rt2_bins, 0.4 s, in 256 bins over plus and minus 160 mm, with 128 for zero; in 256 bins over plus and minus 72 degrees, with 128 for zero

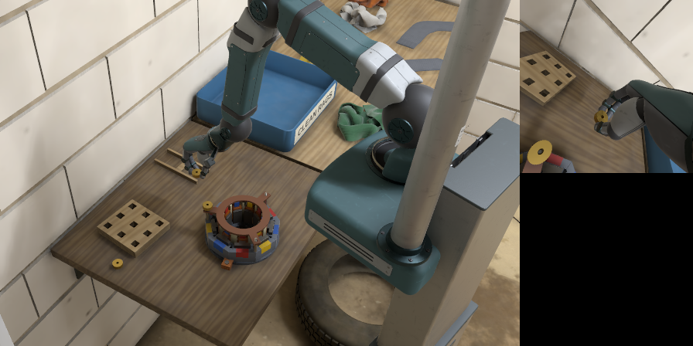R 579 66 134, 0 0 -100, 100 10 0, 16, tips 15 31 124, 24 64 125, 5 60 124. Base. Camera -300 812 1214, 48 -55 -68, -72 -70 5

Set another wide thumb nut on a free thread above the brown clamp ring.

0 72 89 128 128 128 118 252 128 125 129 128 129 129 128 130 129 128 128 128
